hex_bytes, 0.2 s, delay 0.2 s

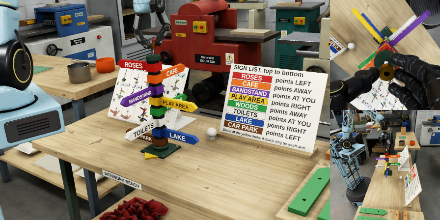R -66 263 1418, 1 100 1, -99 1 -12, 25, tips 0 -22 175, 30 17 178, 0 26 179, -30 18 177. Base. Camera 711, -3 36 93, 100 7 0

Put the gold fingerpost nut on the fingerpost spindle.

800803836800800800EF4800800800800800800800800800800800800800800800
